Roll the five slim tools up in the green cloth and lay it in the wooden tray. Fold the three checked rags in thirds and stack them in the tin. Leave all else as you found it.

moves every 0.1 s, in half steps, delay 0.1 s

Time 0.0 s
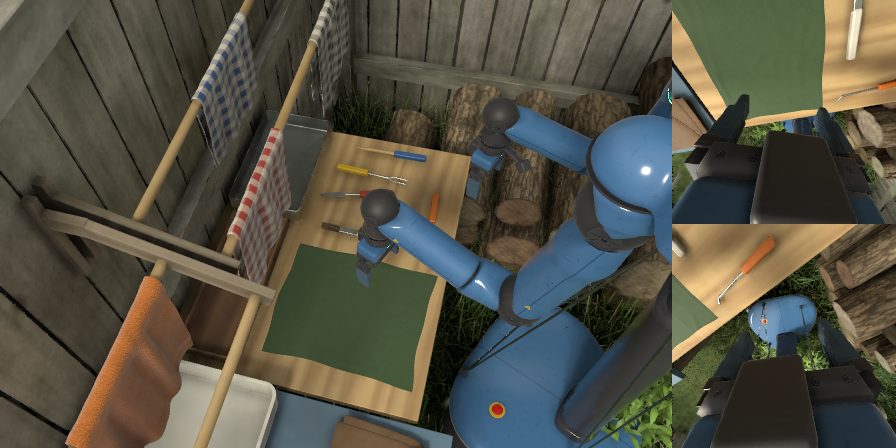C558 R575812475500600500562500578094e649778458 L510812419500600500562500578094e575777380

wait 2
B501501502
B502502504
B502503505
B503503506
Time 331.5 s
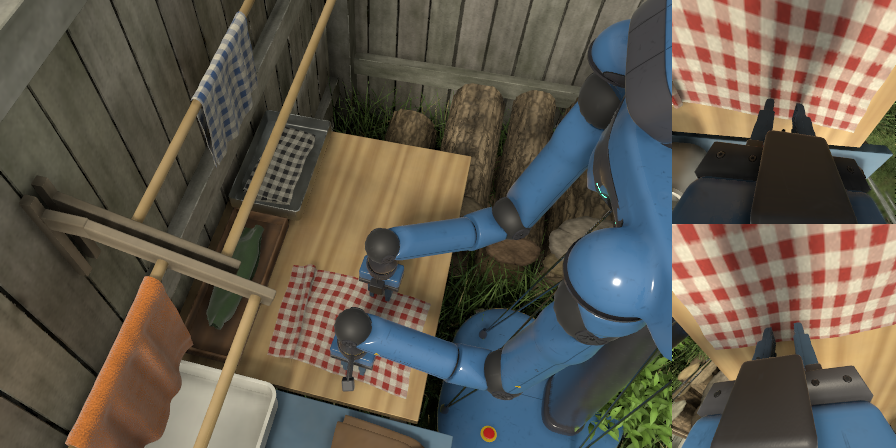C558 R511851420500600500406500534029e586807445 L495851374500600500594500467028e570811355

R500504500 L500502500
R500510500 L499510498
R501514502 L501516498
R501512502 L502518499
R502506499 L502514499
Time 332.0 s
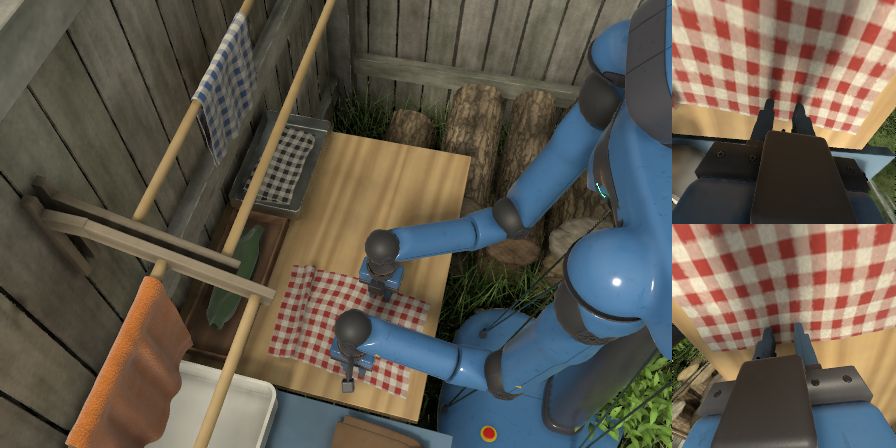C558 R511853420500600500406500534029e586807445 L495853374500600500594500467028e571812355

R502504499 L500510500
R500504500
R498504501 L500508500
L500506500
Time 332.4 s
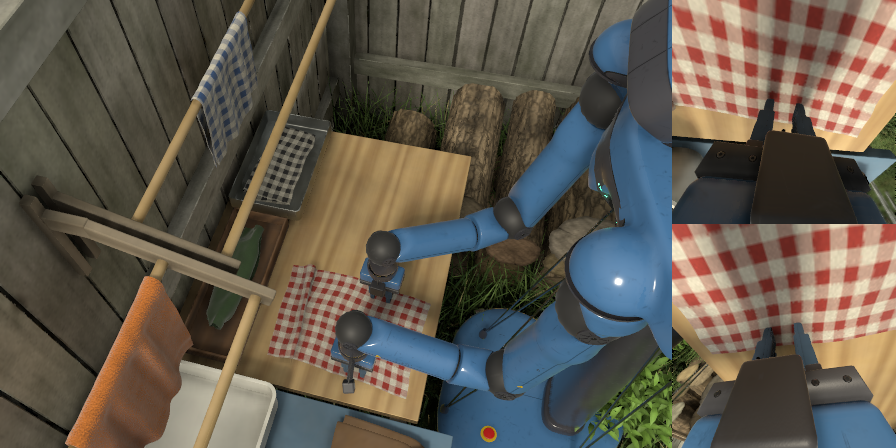C558 R512854420500600500406500534029e587807445 L495854374500600500594500467028e571811355

R498504501
R498504501500500500497 L500506500500500500497
R496504501 L498506501
R494504502500500500492 L496506501502500499493
R494504502 L494506502
R494504502500500500490 L494506502500500500493
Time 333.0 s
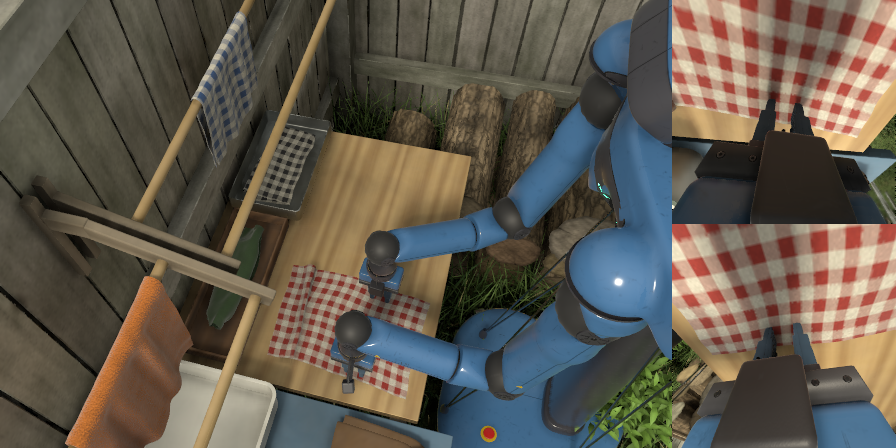C558 R511854420500600500406500534021e586807445 L495854374500600500594500467022e571811355

R494504502 L494506502
R494504502500500500497 L494506502500500500496
R492504502 L493506504
R492506502500500500496 L495506504500500500495
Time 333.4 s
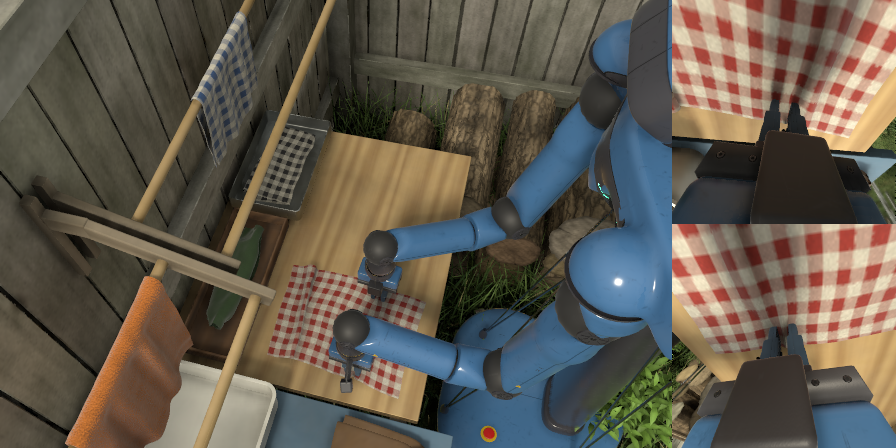C558 R510854421500600500406500533014e585807445 L494854374500600500594500467015e570811356

R494506502 L494506502
R495506504500500500497 L494506502502500499497
R495506504 L494508502
R495506504502500499497 L494508502500502500496
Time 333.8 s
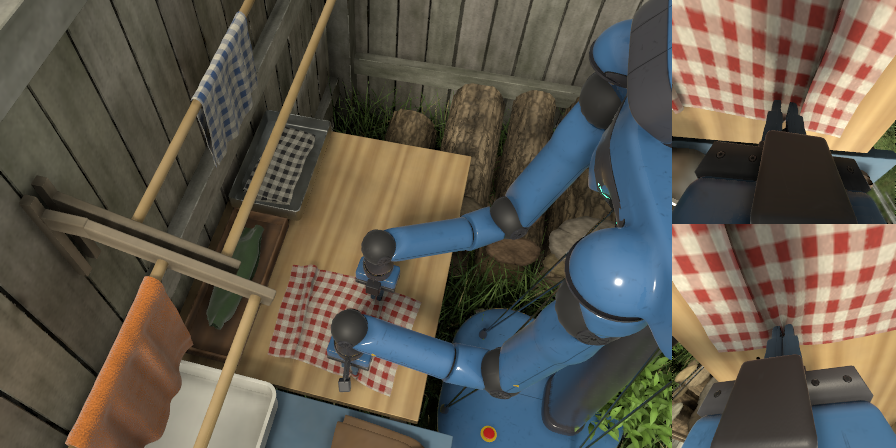C558 R509854421500600500406500533005e585806445 L493854375500600500594500467010e569811356

R495506504 L492506502
hold
R497508503
hold
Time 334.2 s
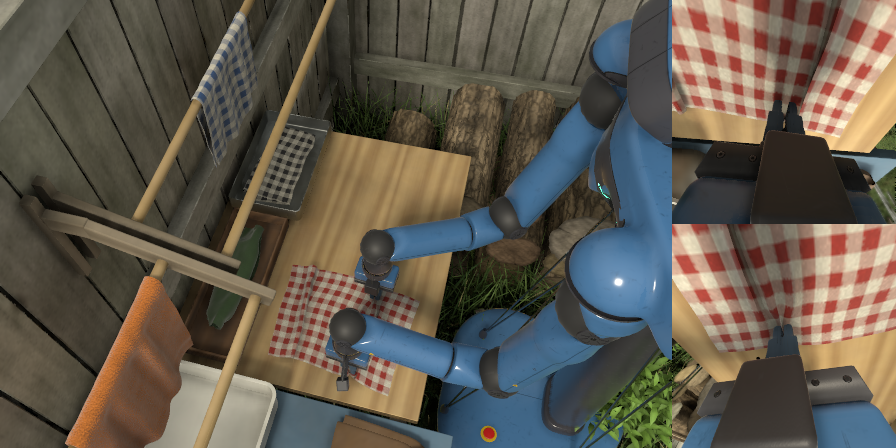C558 R508854421499600500406500533002e584806445 L492854375500600500594500466008e568811356

hold
hold
R499500502501500502500 L496500499501498502500
R497492503501500504500 L494492500504498505500
R492478502504498507500 L492478502505498509500
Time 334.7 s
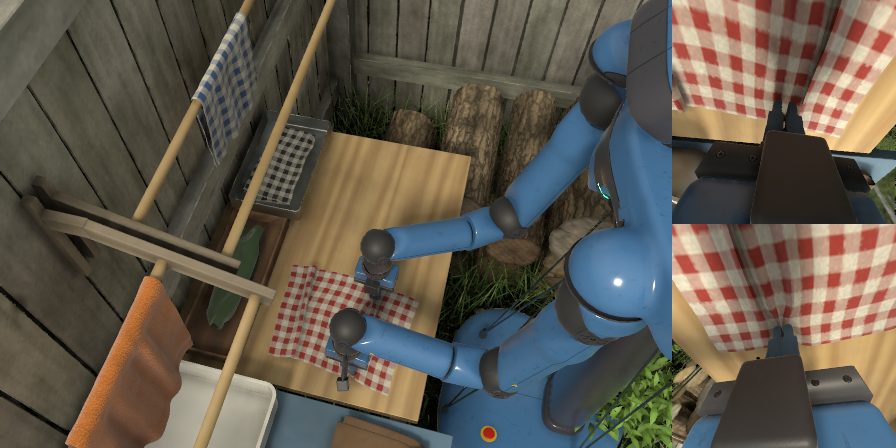C558 R508854421498600500406498533002e584806445 L492854375499600500594501467008e568811356

R490466503506498513500 L492466502503498512500
R490456503507498517500 L490458503504496515495
R489452505507496517500 L488452503505496517500
R485452505505496517500 L487450504506496519500
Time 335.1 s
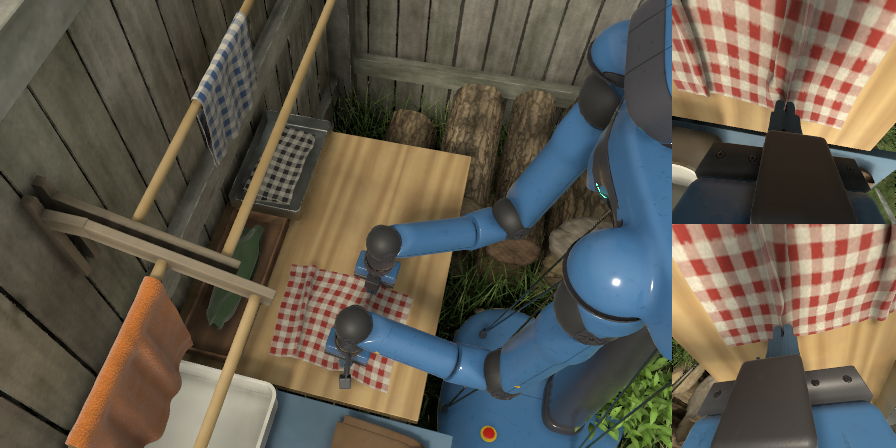C558 R506844422487599505406486531002e586807444 L489845376487599504594514470003e571811355

R485454504505496517500 L485452504506496519500
R483452505506496519500 L483452505507496517500
R481450508506498519500 L481450506507498517500
R478448509508498519500 L478448509506498521500
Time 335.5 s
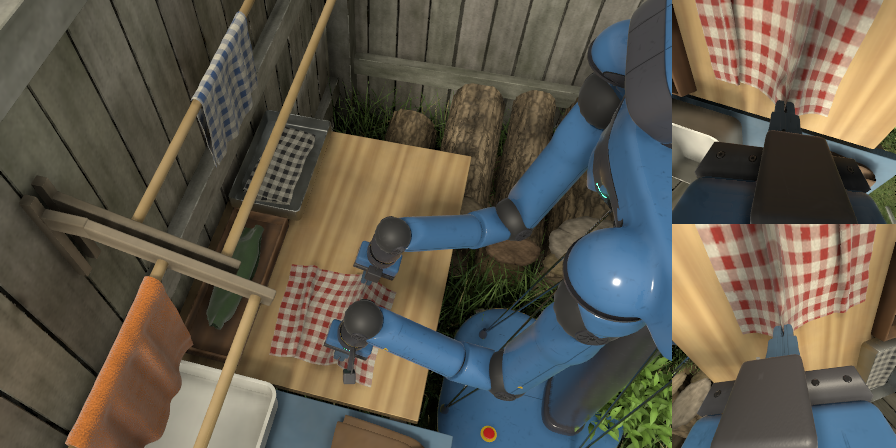C558 R502834423473596508408472528002e587807444 L486834377474596508592528473002e571812355

R472446512508498521500 L476446511505498524500
R470442513507500523500 L474442512506498521500
R469440515507500523500 L471440515507500523500
R467442516507500523500 L469442515507500523500
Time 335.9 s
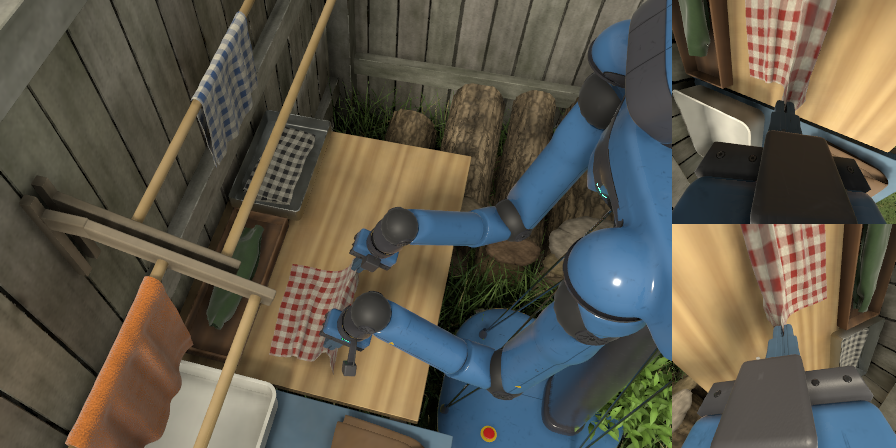C558 R496823426460591512413458526002e586807443 L481823379460591512587542475002e571811355

R468442518507500523500 L471442515506500521500
R470442517506500521500 L472442517506500521500
R470446517506500519500 L473446516506500521500
R472450519505500517500 L475450516506500519500
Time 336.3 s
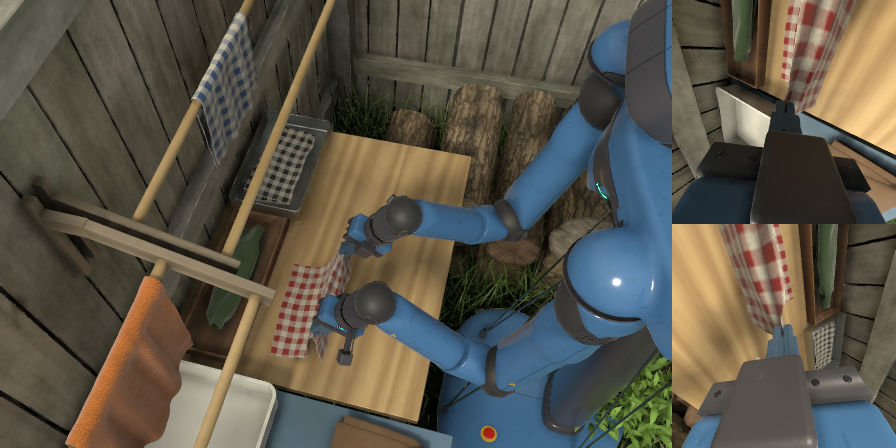C558 R488809430444581516422442523002e584806443 L473809383444581516578558478002e567811357

R476454517504500515500 L478454517504500515500
R478458519504500513500 L478456519504500513500
R479460521504500513500 L481458520504500513500
R480458525504500513500 L482460524503500512500
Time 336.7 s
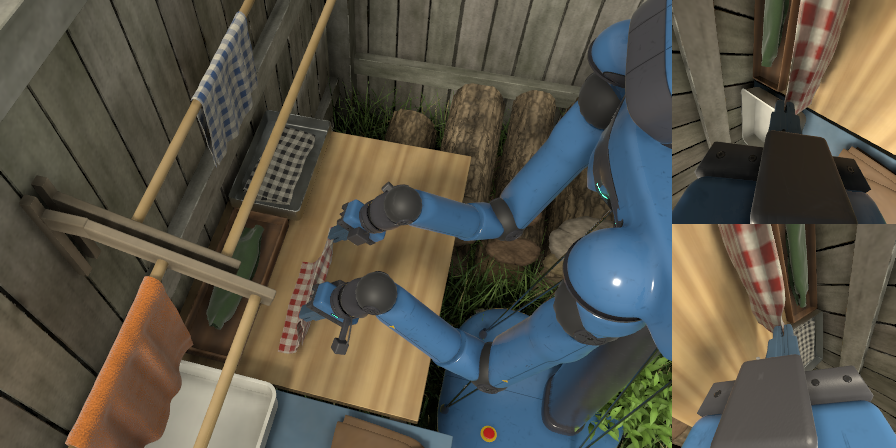C558 R484801433437576518427434521002e581805443 L469800387437575518572566480002e564810358

R481458528503500512500 L483460526503500512500
R482460530503500512500 L484460530503500512500
R484462532503500512500 L486460531503500512500
R486464531503500510500 L488464531503500510500
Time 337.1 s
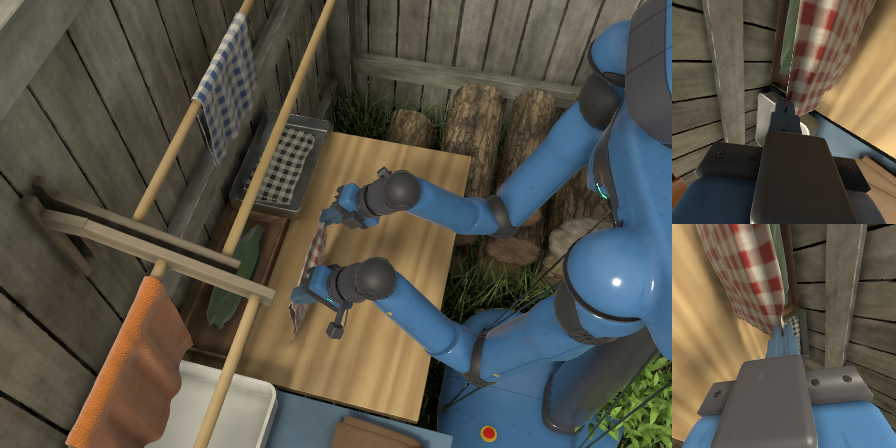C558 R480792440431569520434428519002e579804444 L465791393430569520566572481002e559808361

R486466529504502507500 L488468529502500508500
R489472526504502507500 L489472526502500508500
R492478521502500506500 L492476521502500508500
R494484516501500504500 L496484514
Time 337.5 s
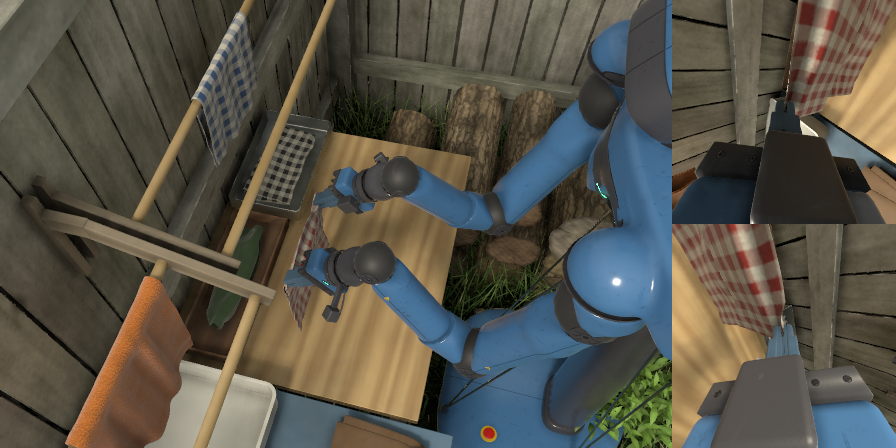C558 R477785446427565522438424518002e576803445 L463785399426564521562577483002e556806365

R496488509501500504500 L498490509501500502500
R499494504 L499494504
hold
hold
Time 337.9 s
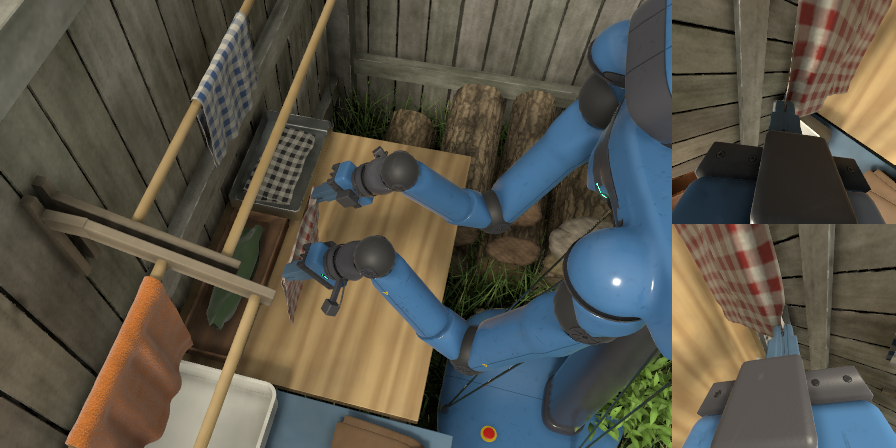C558 R476783448426563522439423518002e575802446 L462783401426563522561577483002e554806366

hold
B501498498
B506489489
B513475476
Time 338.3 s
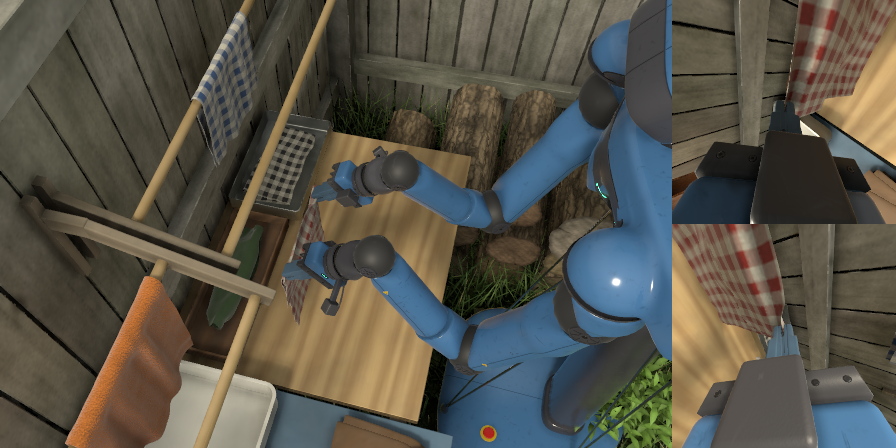C558 R476783449426563523439422518002e575802447 L462783402426563522561578483002e554806366

B518463465
B520458461
B519462465
B513475476
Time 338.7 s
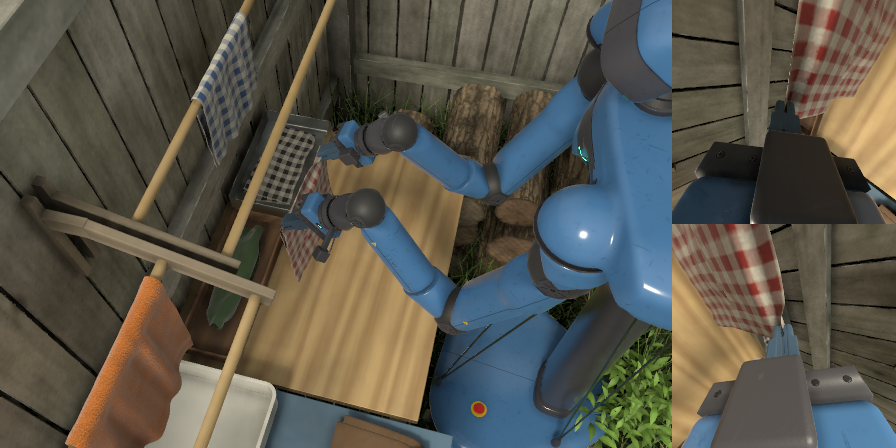C558 R479784482429563530441423524002e578802466 L460783437429563529559577476002e549806388

B504491490
L502496475503500501500
hold
hold
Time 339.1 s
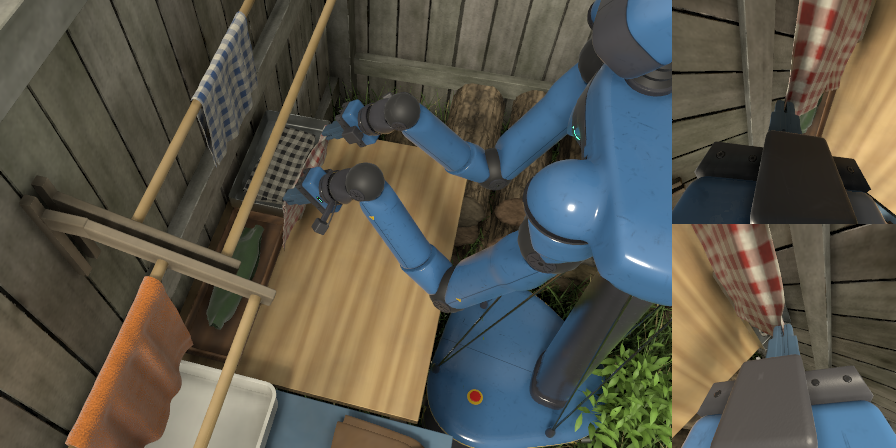C558 R482783489429563532442422525002e579802475 L461783444429563531558578475002e548806398

hold
hold
hold
hold
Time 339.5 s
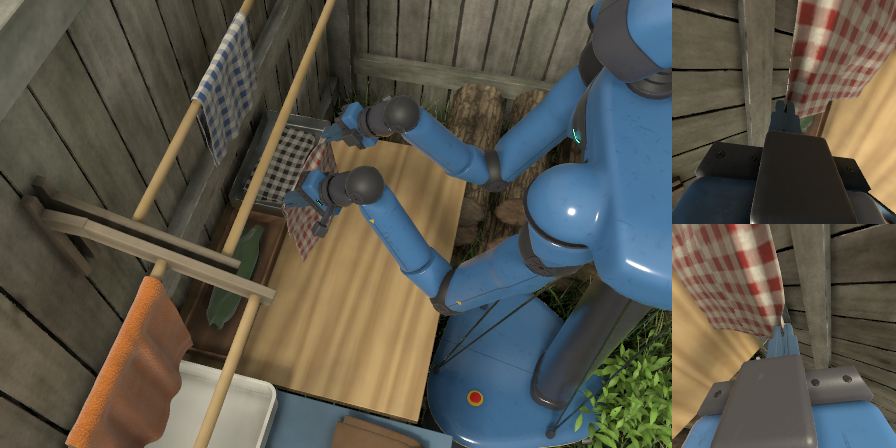C558 R481784491430563532442423526002e579802475 L461783446429563531558577474002e548806399

hold
hold
hold
hold
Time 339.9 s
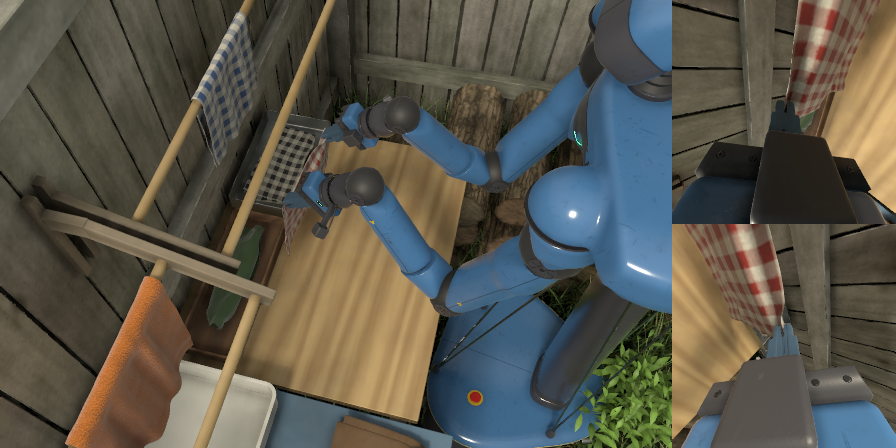C558 R481783489430563532442422526002e579802475 L461783445429563531558578475002e548806398

hold
hold
hold
hold
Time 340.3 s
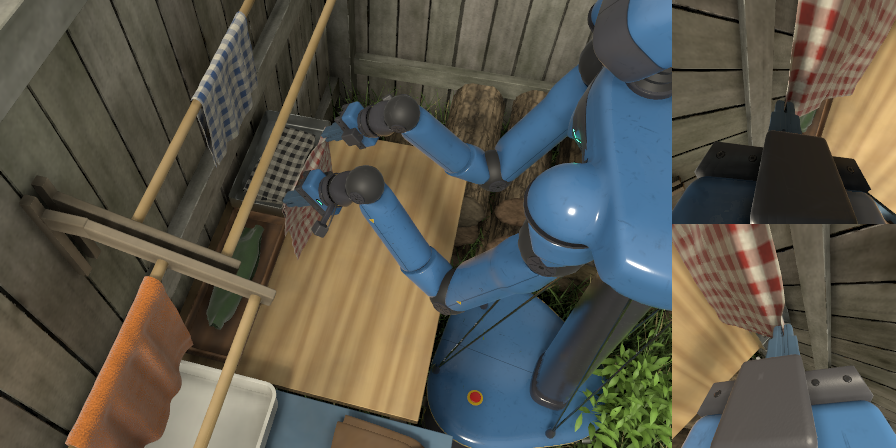C558 R481783490430563532442423526002e579802475 L461783445429563531558577475002e548806398

hold
hold
hold
hold
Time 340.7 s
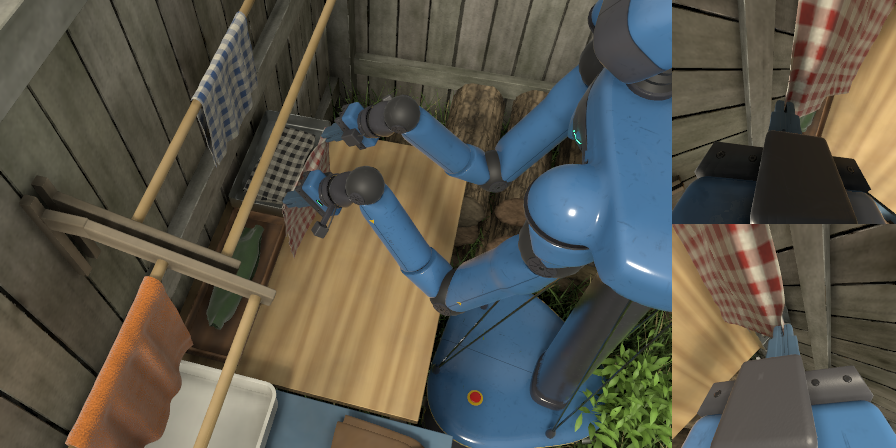C558 R481783490430563532442423526002e579802475 L461783445429563531558578475002e548806398

hold
hold
hold
hold
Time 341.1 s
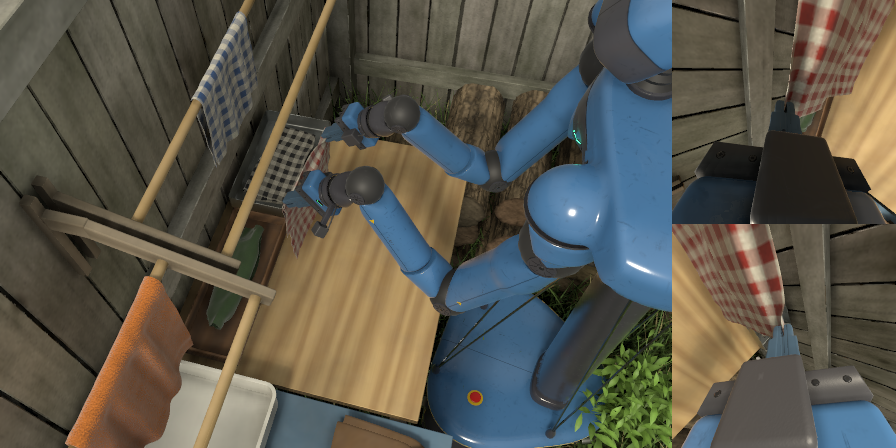C558 R481783490430563532442423526002e579802475 L461783445429563531558578475002e548806398

hold
hold
hold
hold
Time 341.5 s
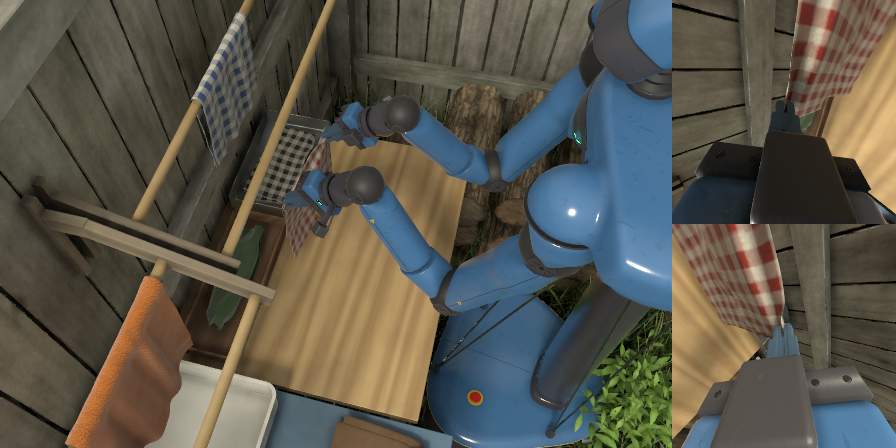C558 R481783490430563532442423526002e579802475 L461783445429563531558578475002e548806398

hold
hold
hold
hold
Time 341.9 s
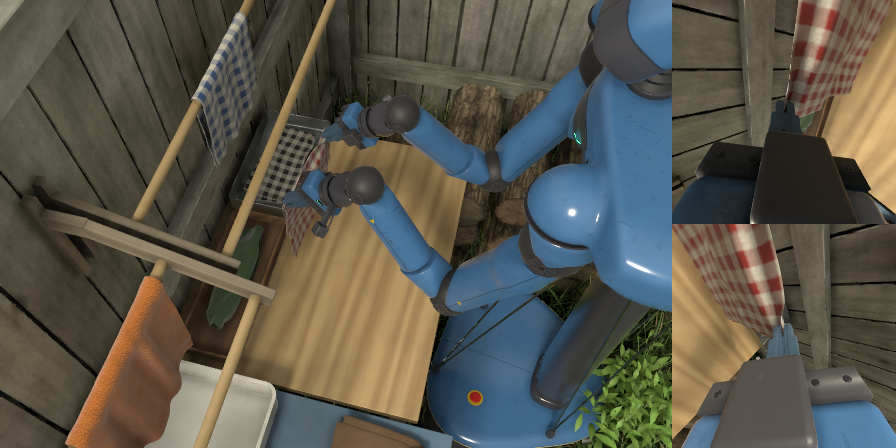C558 R481783490430563532442423526002e579802475 L461783445429563531558578475002e548806398

hold
hold
hold
R500498504 L500498504
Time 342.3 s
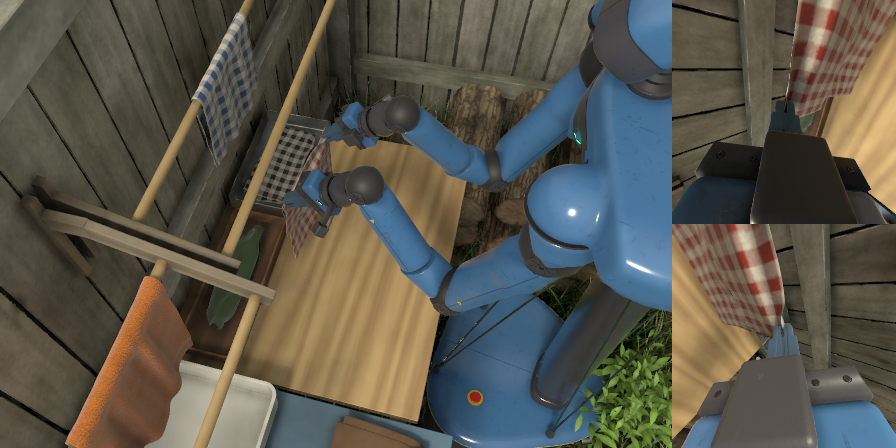C558 R481783490430563532442423526002e579802475 L461783445429563531558578475002e548806398

R499496512500498500500 L500496511500498500500
R499494522501494502500 L501494522503498501500
R497492532501492502500 L502494530503496501500
R496492539501492502500 L502492539501494502500
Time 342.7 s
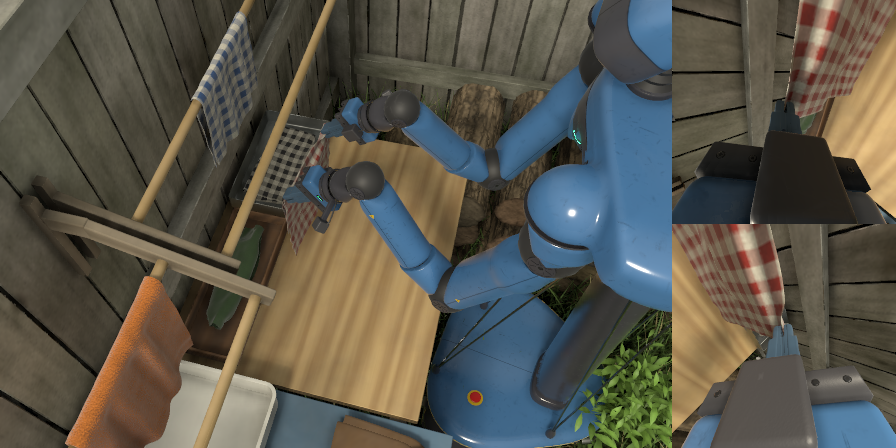C558 R481782493428563530442422524002e579802476 L461782448429563531558578476002e547805400

R496490546501492502500 L503488545502494504500
R496488550500492504500 L502488548503494503500
R493488553500492504500 L501488550503494503500
R494490555502492504500 L500488553502494504500
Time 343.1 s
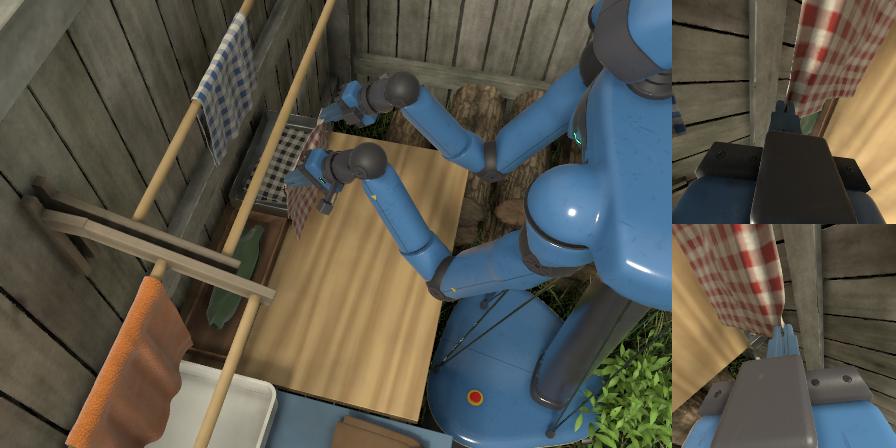C558 R480780505425561525442421520002e579802483 L461780460426561528558579481002e546803407

R494490555502492504500 L502490554499492503500
R493490553 L502490552499492503500
R493490552501498502500 L500492548499494503500
R492494545501498502500 L497494543499496503500
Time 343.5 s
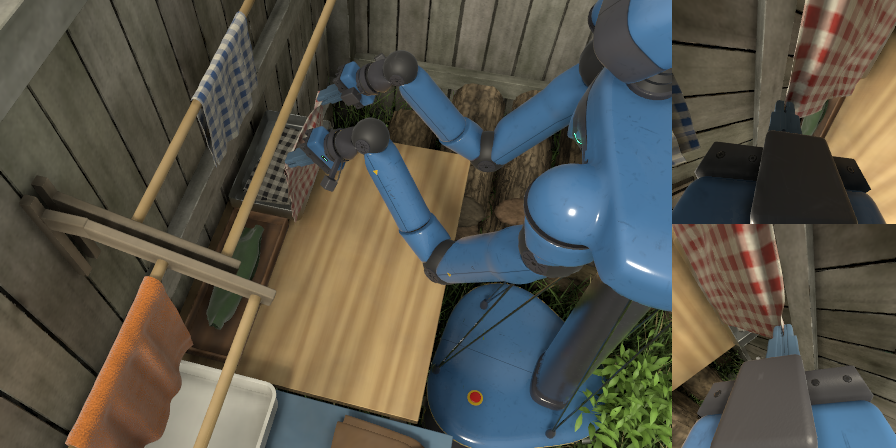C558 R478778516423560523443420517002e578801488 L461778470423560524557580483002e545800413

R491496539 L498496538499498503500
R491498535501500502500 L497498532
R492498532 L496498530501500502500
R492498532501500502500 L496500530
